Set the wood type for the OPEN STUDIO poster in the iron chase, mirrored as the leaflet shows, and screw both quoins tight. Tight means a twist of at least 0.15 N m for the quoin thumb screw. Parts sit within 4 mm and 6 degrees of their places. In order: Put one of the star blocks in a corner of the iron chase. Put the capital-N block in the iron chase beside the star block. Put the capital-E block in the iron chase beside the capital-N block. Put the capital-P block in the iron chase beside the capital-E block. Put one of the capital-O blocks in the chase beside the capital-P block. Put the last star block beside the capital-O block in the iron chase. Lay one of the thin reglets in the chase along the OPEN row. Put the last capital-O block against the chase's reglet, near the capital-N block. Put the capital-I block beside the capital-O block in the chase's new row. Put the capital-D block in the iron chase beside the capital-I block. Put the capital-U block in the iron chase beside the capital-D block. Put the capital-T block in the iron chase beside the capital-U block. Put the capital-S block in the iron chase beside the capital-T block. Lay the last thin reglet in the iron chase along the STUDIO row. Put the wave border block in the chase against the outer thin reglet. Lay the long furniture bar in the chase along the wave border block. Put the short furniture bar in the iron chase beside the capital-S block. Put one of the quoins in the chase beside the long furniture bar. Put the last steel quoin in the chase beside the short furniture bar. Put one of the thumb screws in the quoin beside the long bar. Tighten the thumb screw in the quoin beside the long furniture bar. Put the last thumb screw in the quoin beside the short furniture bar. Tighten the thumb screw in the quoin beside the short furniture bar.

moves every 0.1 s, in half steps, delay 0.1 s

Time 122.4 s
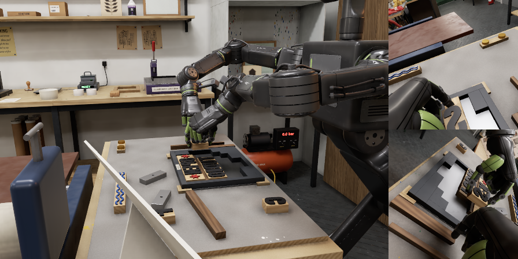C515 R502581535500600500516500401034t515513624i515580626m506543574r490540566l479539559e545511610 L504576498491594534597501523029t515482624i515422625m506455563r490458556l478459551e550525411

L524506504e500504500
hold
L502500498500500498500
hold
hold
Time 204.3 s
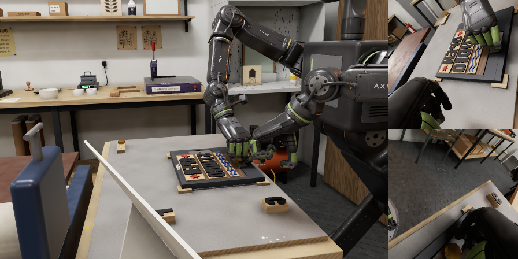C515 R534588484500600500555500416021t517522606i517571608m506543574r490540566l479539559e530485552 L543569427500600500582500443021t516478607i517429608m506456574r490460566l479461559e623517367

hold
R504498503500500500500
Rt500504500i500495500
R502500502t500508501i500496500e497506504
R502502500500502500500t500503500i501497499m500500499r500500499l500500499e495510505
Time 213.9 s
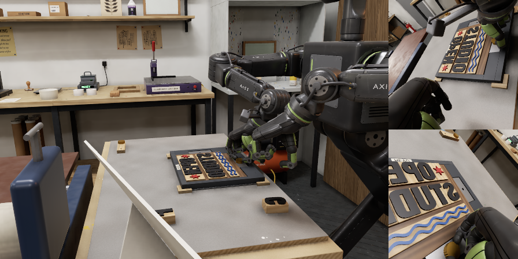C515 R534588485500600500434500575011t517529607i518563608m506545563r490543556l478541551e524523533 L543569427500600500582500443021t516478607i517429608m506456574r490460566l479461559e623517367

hold
Rt501505498i502492496
R502498500500496500500t500502499i500497499
R502498500500492500500t500499500i500501500
R502496500500486500500t499496500i499503500
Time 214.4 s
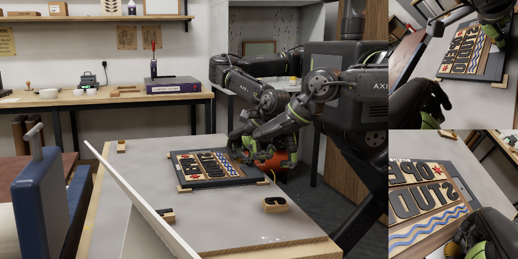C515 R534588485500600500434499575011t518529607i517564609m506545563r490543556l478541551e524523533 L543569427500600500582500443021t516478607i517429608m506456574r490460566l479461559e623516367

R502496500498466500500t499494501i499505499e499458504
R500496502498440500500t499494500i499508499m500499505r500498503l500499502
R499496504500414500500m500499506l501498505e496450532
R499498504500396500500t500499499i500503500m500500506r500498507l500499504e491466559
R499498504500388500500i500499500m500500506r500500504
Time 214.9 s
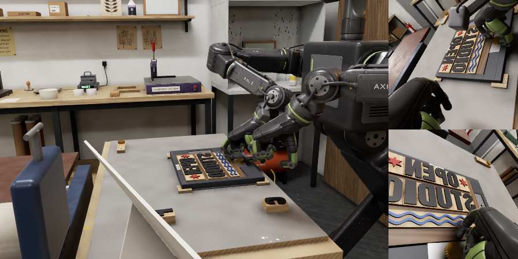C515 R534588484500600500409500541022t516522607i517572608m506544567r490541558l478540554e524514537 L543569427500600500582500443021t516478607i517429608m506456574r490460566l479461559e623517367

R500498502500384500500m500500505r500500503l500500502e495468593
R500498502498384502500r500500502
R500498500498386500500m500500502r500500502e509466603
R502498500498388500500r500500502l500500502
R500496500498390500500r500500502e521450563
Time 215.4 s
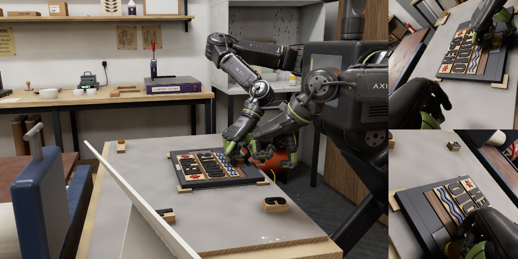C515 R534588484500600501427501432021t517522606i517571608m506544574r490541564l478540557e523506562 L543569427500600500582500443021t516478607i517429608m506456574r490460566l479461559e623516367

R500498502498404500500
R500496498498418500500r500499501l501500501e524418472
R500496498498426500500
R498494500498446500500l501499501
R498494500498468500500
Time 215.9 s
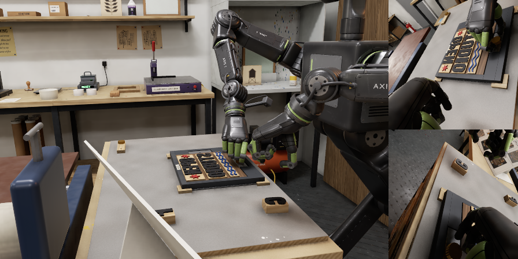C515 R534588484499600501499501400021t517522606i517571608m506544574r490540566l479540559e529487562 L543569427500600500582500443021t516478607i517429608m506456574r490460566l479461559e623517367

R500498500498480500500e509484473
R499498504500482500500e501498492
R501500506500482498500
R502498502500482500500
R502498500500482500500
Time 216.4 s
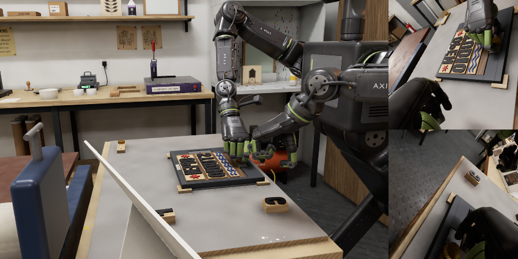C515 R534588485500600500519500402021t517522606i517571608m506544574r490540566l479539560e532481554 L543569427500600500582500443021t516478607i517429608m506456574r490460566l479461559e623517367

R502498500500482500500e499500492
R502498500500482500500
R502498502500482500500e496508497
R500498502500480500500
R502498502500480500500
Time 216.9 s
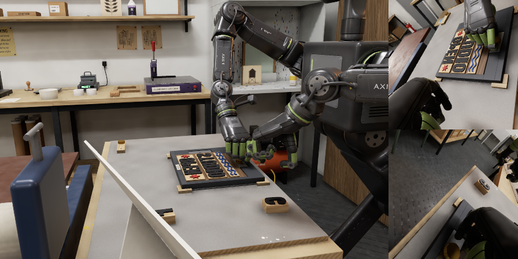C515 R534588484500600500536500407021t517522606i517571608m506544574r490540566l479539560e532481552 L543569427500600500582500443021t516478607i517429608m506456574r490460566l479461559e623517367

R502498502500470500500e492512499
R504500501500452500500e482534501
R500500502500452500500
R499500504500476500500
hold
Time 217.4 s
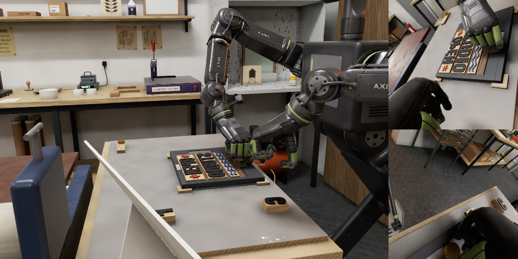C515 R534588484500600500564500423021t517522606i517571608m506544574r490540566l479539560e529486552 L543569427500600500582500443021t516478607i517429608m506456574r490460566l479461559e623517367

hold
hold
R502500502t501511500i501489500e497508506
R502502502t500502500i500497499l500500499e494510509
R502500502500502500500t500502500i500496500
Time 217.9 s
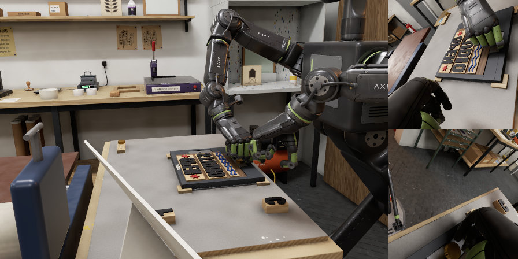C515 R534589484500600500564500424013t517527607i517566608m506544574r490540566l479539560e529487552 L543569427500600500582500443021t516478607i517429608m506456574r490460566l479461559e623517367

Rt500501500i500498499
R502500502500504500500t500501499i501494498m500500498r500501498
R502498502500508500500t501505498i502491497m500500497r500500497l500500497
R502498502500524500500t501506497i502491496m500500497r500500497l501500497
R500498502500546502500m500500497r500500497
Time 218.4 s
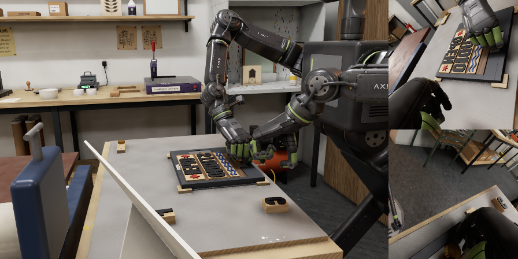C515 R534589484500600501560500420011t517528606i518563607m506544572r490540564l479539557e529488553 L543569427500600500582500443021t516478607i517429608m506456574r490460566l479461559e623517367

R502498502498572500500t501509497i501490496m500500497r500500497l501501497
R502498502498592500500t500508497m500500497r500500497
R502498502500600500500m500500497r500500497l500500498
R502500500500602500500i502489495m500500497r500501497l500500498e505494497
R502500500500604500500e489522502
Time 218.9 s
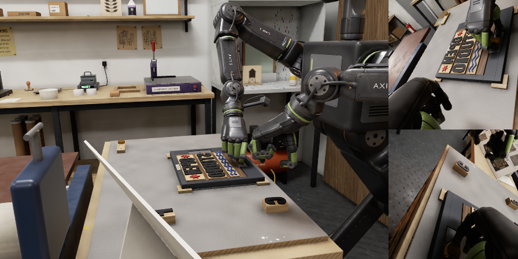C515 R534588484500600500489500401010t517529607i518563608m506544567r490540559l479539554e532482556 L543569427500600500582500443021t516478607i517429608m506456574r490460566l479461559e623517367

R502500502500604500500m500500497r500501498l500501498e475550502
R504500503500602500500e468572488
R504500503500602500500e461600481
R504500503500602500500m500501499r499501499l500501499e463626471
R504500503500604500500e475612451
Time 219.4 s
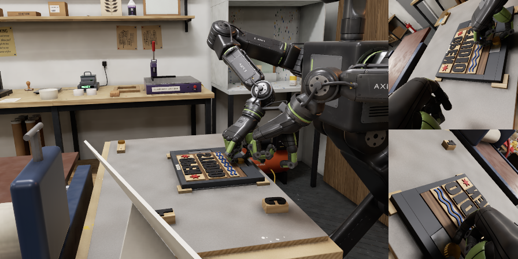C515 R534588484500600499412500452010t517529607i518563608m506544564r491541557l479541551e525496555 L543569427500600500582500443021t516478607i517429608m506456574r490460566l479461559e623517367

R504500503500604498500
R506500501502602498500r500502499e506540416
R506500501502604500500e511526419
R504500501500600500500
R504500499500586500500
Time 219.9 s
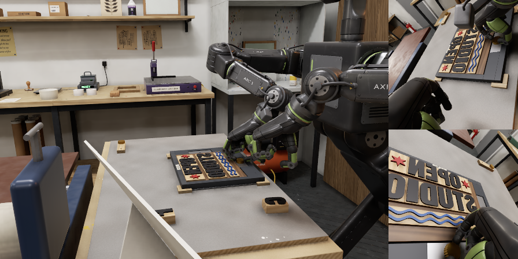C515 R534588485500600500407500536011t518529607i518563608m506545563r490543556l478541551e523514538 L543569427500600500582500443021t516478607i517429608m506456574r490460566l479461559e623517367

R502500500500566500500e507554475
R502500500500536500500
hold
R502500500498502500500
hold
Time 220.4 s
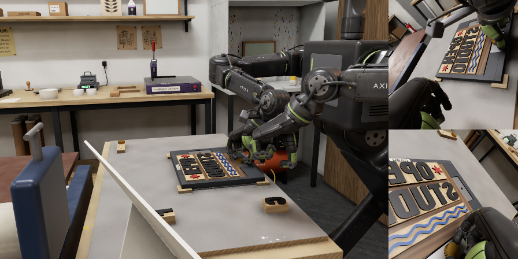C515 R534588485500600501435499576011t518529607i518563609m506545563r490543556l478541551e524523533 L543569427500600500582500443021t516478607i517429608m506456574r490460566l479461559e623516367

Rt500506498i502491496
Rt500502499i501497499
R502500502500498500500t500499500i500501500
R502498502500492500500t499496501i499503500
R502496502500486502500t499494501i499505500e498478500
R500496502498464502500t499492500i499509499m500499505r500498504l500500503e500446502
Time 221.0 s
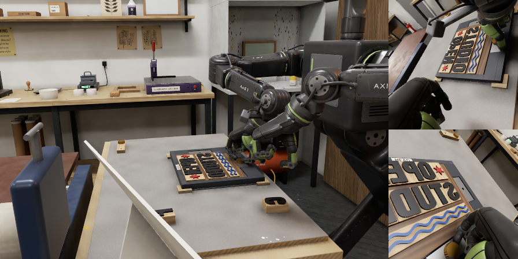C515 R534588485500600500433500574015t517526608i517566609m506545563r490543556l478541551e524523533 L543569427500600500582500443021t516478607i517429608m506456574r490460566l479461559e623516367

R500496502500440500500t500497499i500506499m500498507l500499503e501430508
R500496502500414500500i500502499m500499507r500498507l501498506
R499498504500396500500m500500506r500499504l500499504
R499496504500386500500r500500504l500500503
R500498502500384500500r500500502l500500502
